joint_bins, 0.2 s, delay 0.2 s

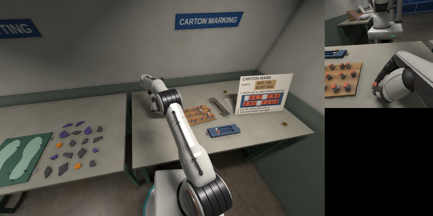R joints -19 62 53 -72 146 161, 604 74 45, -1 -63 -78, -99 9 -6, 0, tips 21 50 176, 23 80 178, 9 64 89, -14 60 80, -31 59 72. Torso joints 463. Base. Camera 22 154 728, 67 -3 -74, -5 -100 0

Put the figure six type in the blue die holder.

123 104 162 142 88 137 0 128 128 128 128 128 128 128 128 128 128 128 128 128 128 128 128 128 128 128
